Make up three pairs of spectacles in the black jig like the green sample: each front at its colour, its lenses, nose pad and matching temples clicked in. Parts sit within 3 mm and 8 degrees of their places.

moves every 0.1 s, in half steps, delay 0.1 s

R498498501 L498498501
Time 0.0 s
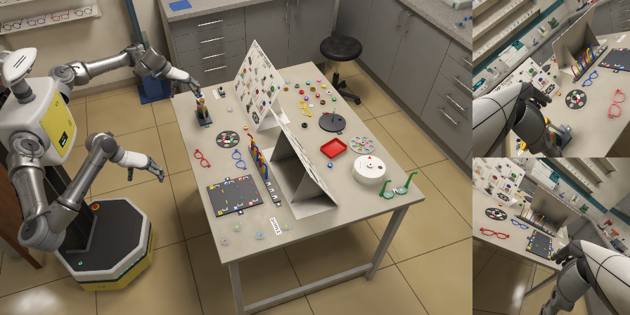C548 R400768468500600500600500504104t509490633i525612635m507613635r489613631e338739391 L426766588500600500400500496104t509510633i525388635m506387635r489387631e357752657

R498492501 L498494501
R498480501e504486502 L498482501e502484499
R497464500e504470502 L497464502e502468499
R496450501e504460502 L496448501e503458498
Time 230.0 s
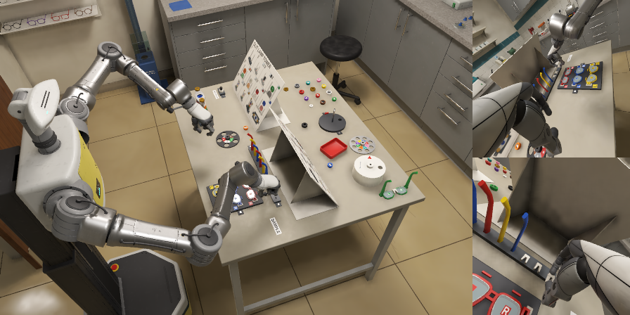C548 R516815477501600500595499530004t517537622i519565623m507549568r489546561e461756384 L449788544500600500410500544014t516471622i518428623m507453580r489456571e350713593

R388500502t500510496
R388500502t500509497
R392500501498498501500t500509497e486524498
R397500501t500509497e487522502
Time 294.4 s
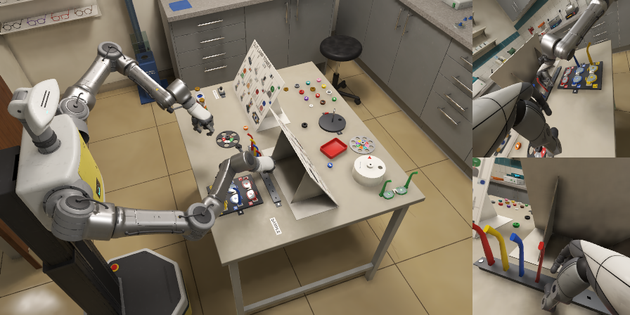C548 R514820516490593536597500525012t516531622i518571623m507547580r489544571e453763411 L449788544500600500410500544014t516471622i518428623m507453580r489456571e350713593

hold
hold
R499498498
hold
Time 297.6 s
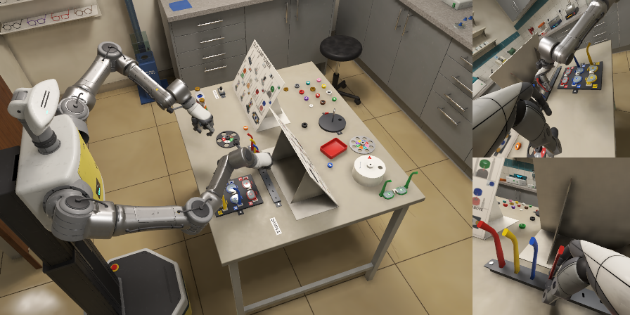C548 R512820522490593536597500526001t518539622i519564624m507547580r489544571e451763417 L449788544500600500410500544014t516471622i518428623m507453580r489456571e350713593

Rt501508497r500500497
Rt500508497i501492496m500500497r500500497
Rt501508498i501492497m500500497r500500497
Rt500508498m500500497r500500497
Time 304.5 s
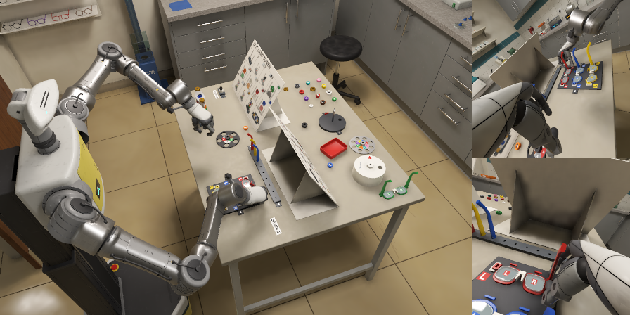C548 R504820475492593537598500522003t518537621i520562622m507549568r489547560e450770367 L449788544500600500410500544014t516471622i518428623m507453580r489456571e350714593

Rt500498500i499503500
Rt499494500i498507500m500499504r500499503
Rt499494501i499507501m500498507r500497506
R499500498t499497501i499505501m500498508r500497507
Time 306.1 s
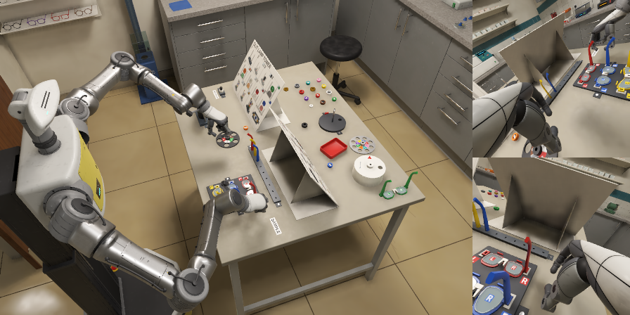C548 R502810456493596528596499527012t516531622i518571623m507546580r489543571e451761352 L466798549497599486402499518011t516469622i518429624m507453580r489457572e361724591

R473448408480488497500 L568540520487466499500
R473450411480488497500 L568540520486466498500
R474450413481488494500e488426435 L568540520486466498500
R474448413481488494500 L564540520488466497500
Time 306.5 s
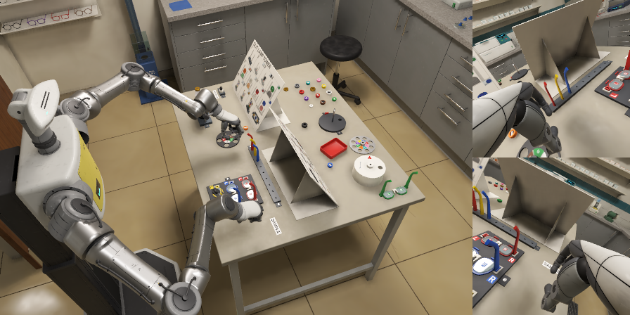C548 R498801439495599516594499533012t516531622i518571623m507546580r489543571e449749336 L479806552500597477400499497011t516469622i518429624m507453580r489457572e370735586

R474450413482490496500 L560536518489468495500
R474454420485490496500 L556534516489470495500
R481464440488492497500 L554532513491472494500
R489476461490496497500 L547534508491476494500
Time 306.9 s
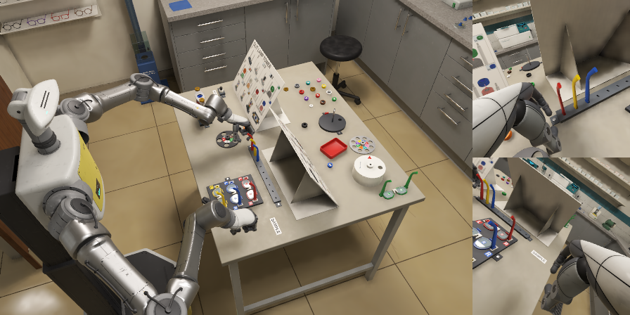C548 R492791419499600503591499541012t516531622i518571623m507546580r489543571e444734323 L495815556508594467404499472011t516469622i518429624m507453580r489457572e379745579

R494488482494498499500 L530530498495484496500e529532469
L517520490
L506508491
hold
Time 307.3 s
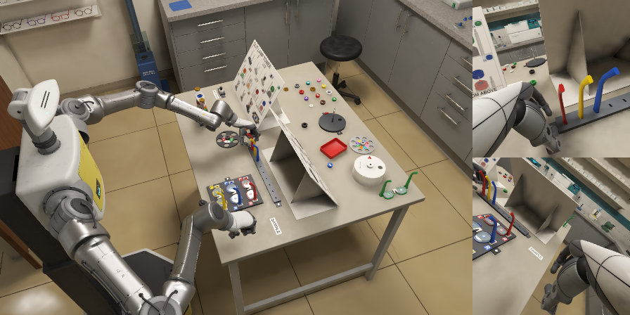C548 R492789416500600500590500543012t516531622i518571623m507546580r489543571e442729319 L501820556513593465407499464011t516469622i518429624m507453580r489457572e384751573

hold
L497498500
hold
hold
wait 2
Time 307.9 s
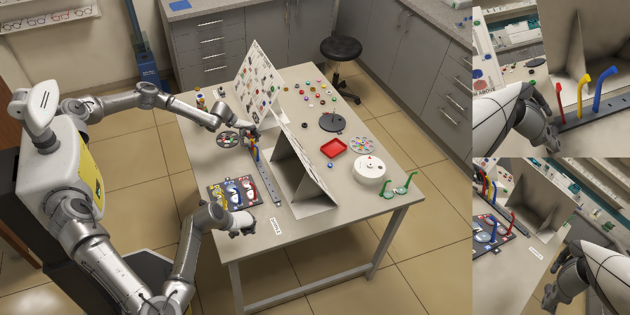C548 R492789416500600500590500543012t516531622i518571623m507546580r489543571e442729319 L501820555513593465407500464011t516469622i518429624m507453580r489457572e384752573

hold
R497498502
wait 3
L498496494
L501494487
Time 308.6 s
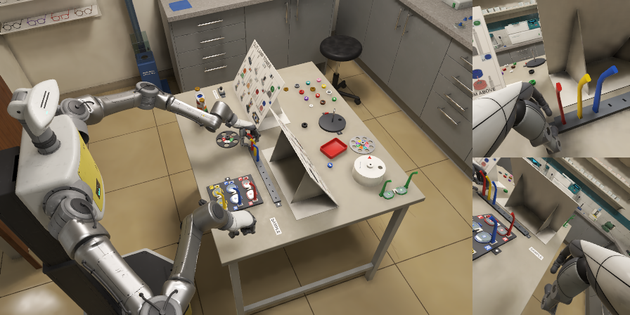C548 R492789416500600500590500543012t516531622i518571623m507546580r489543571e442730319 L501821555513593465407500464011t516469622i518429624m507453580r489457572e384752573

L503494480500502500500
L505494479
L503494480499502498500
L502496482499502498500
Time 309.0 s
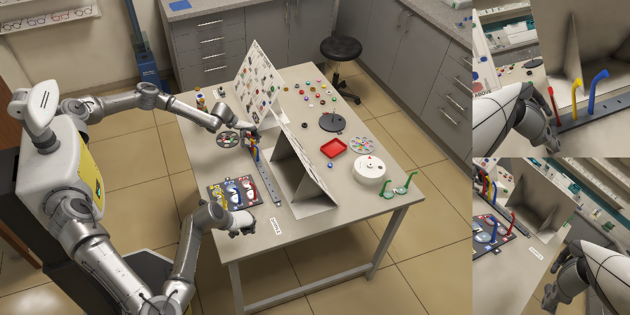C548 R491789416500600500590500543012t516531622i518571623m507546580r489543571e442730319 L502820552513593465407500464011t516469622i518429624m507453580r489457572e385753572

L499498488500502500500
L499498496
hold
hold
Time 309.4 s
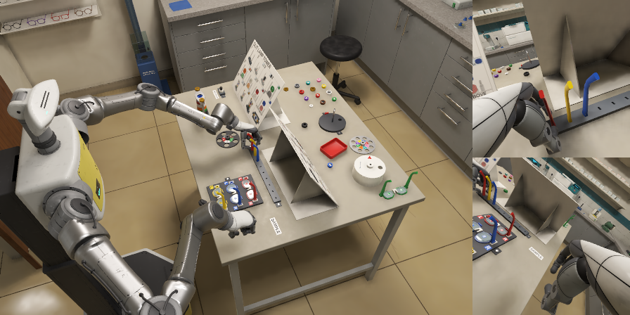C548 R491789416500600500590500543012t516531622i518571623m507546580r489543571e442730319 L503819549513593465406500466011t516469622i518429624m507453580r489457572e386753571

hold
Lt500497500i500503500
Lt501495500i501505500
hold
Lt501495500i501505500
Lt501495500i500505500
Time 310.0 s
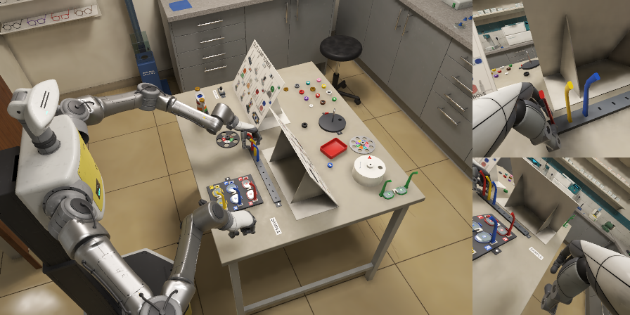C548 R491789416500600500590500543012t516531622i518571623m507546580r489543571e442730319 L503819549513593465406500466007t517466622i518432624m507453580r489457572e386753571

Li500505500
Lt500499500i500502500
Lt500497499i500503498m500500499r500500499
Lt500494498i501506497m500500497r500500497
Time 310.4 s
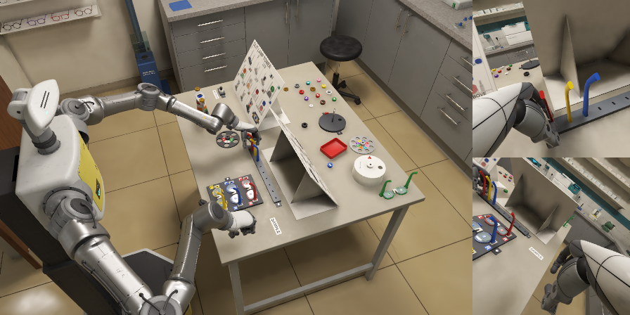C548 R491789416500600500590500543012t516531622i518571623m507546580r489543571e442730319 L503819549513593465406500466001t518462622i519436624m507453580r489457572e386753571

Lt501491497i502509496m500500496
Lt501492497r500500497
Lt500491497m500500497r500500497
Lt501491497m500500497r500500497
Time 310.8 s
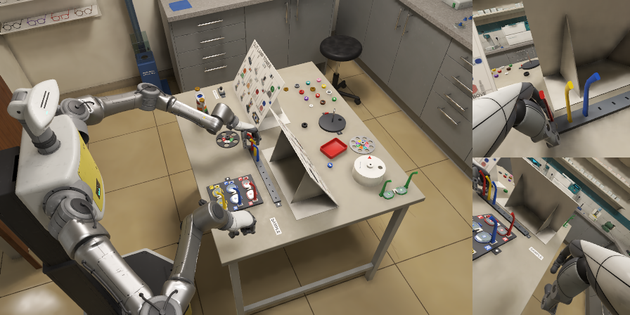C548 R492789416500600500590500543012t516531622i518571623m507546580r489543571e442730319 L503819549513593465406500466000t518461622i519437623m507453577r489457569e386753571

Lt501491497m500500497r500500497
Lt501492497m500500497r500500497
L497494500
L497488500t501492497m500500497r500499497
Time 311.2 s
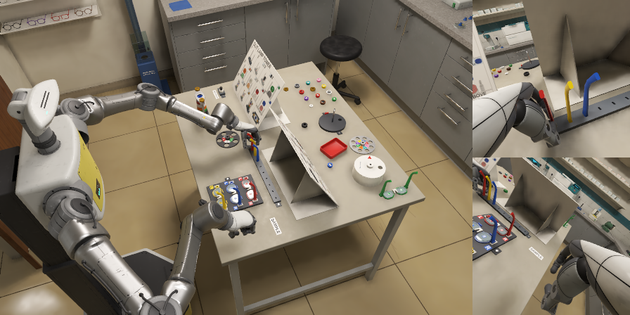C548 R491789416500600500590500543012t516531622i518571623m507546580r489543571e442730319 L503819549513593465406500466000t518460622i520437624m507453573r489456565e386753571

L497480502
L495474504t501492497m500500497r500499498
L482472498
L457474492t501492497m500499498r500499499
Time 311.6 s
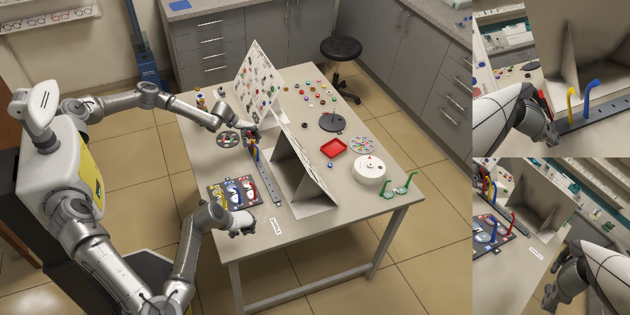C548 R492789416500600500590500543012t516531622i518571623m507546580r489543571e442730319 L502816550513593465406500465000t518460622i520437624m507453570r489455562e385751573

L434482481500502500500
L421490469e442502529
L422498453500504500500t501492497m500499499r499499499
L434502436
